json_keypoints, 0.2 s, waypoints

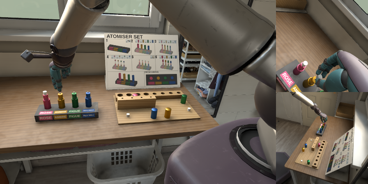R 687 270 125, 6 0 -100, 100 5 6, 6, tips 15 36 125, 23 56 126, 6 57 125, -10 42 59, -22 40 53. Camera -31 339 479, 76 -45 -47, -48 -87 7
{"arm": {"points": [679.1, 270.2, 244.9, 673.8, 269.9, 124.4, 699.6, 271.0, 126.0], "thumb": [15.2, 35.5, 124.5], "index": [23.5, 56.1, 125.5], "middle": [6.1, 56.7, 125.3], "ring": [-9.8, 41.7, 59.0], "little": [-21.6, 40.4, 53.4]}}

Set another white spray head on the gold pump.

{"arm": {"points": [677.1, 268.6, 238.7, 676.8, 269.1, 118.3, 696.7, 270.0, 119.9], "thumb": [16.2, 51.5, 119.5], "index": [22.5, 49.1, 122.5], "middle": [6.1, 48.7, 122.3], "ring": [-9.8, 42.7, 58.0], "little": [-21.6, 41.4, 52.4]}}
